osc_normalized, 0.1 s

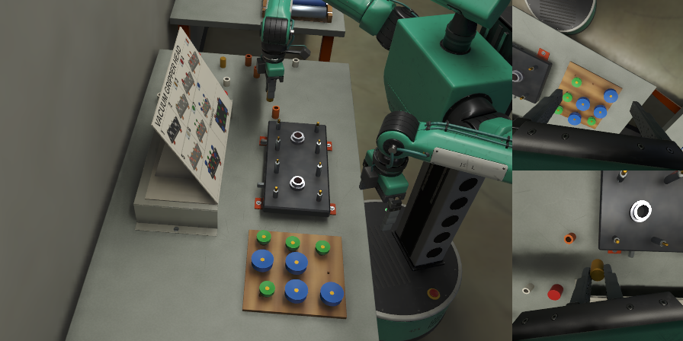R 496 -187 152, 0 0 -100, 10 99 0, 21. L 425 381 264, 0 0 -100, 0 100 0, 110. Base. Camera 916 1038 1151, -21 -66 -72, -97 25 5

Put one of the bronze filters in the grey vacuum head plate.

[0.000, 0.000, 0.000, 0.000, 0.000, 0.000, 0.79, 0.000, 0.000, 0.000, 0.000, 0.000, 0.000, -1.00, 0.005, -0.011, 0.016]
